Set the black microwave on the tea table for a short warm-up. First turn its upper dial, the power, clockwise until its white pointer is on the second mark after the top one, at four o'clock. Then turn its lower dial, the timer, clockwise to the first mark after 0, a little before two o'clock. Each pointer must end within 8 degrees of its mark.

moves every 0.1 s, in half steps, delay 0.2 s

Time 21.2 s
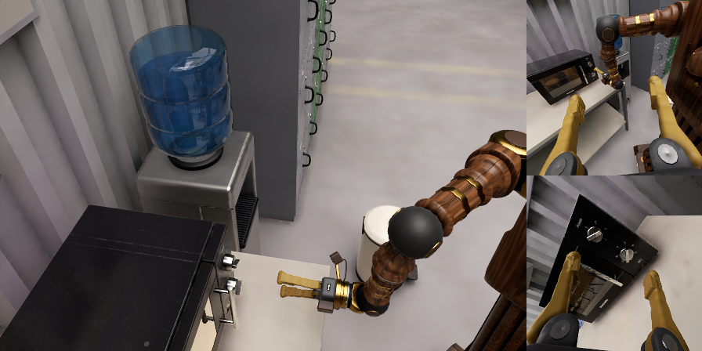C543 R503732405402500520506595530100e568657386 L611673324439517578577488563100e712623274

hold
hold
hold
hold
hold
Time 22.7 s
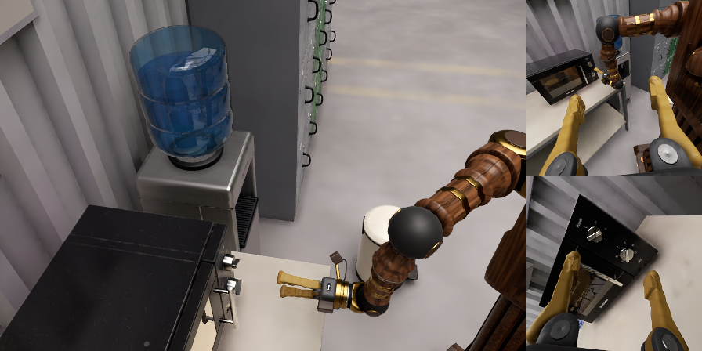C543 R503732405402500520506595530100e568657386 L611673324439517578577488563100e712623274

hold
hold
hold
hold
hold
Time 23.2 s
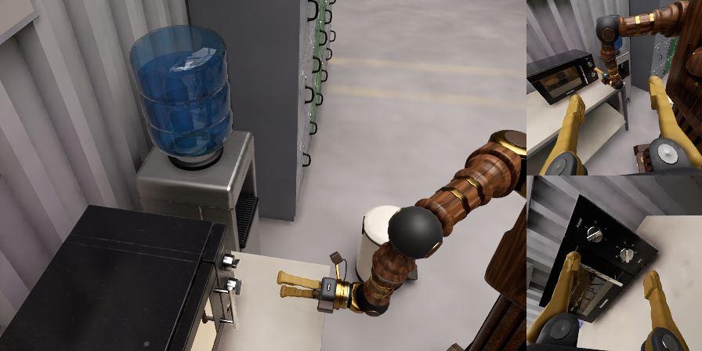C543 R503732405402500520506595530100e568657386 L611673324439517578577488563100e712623274

done
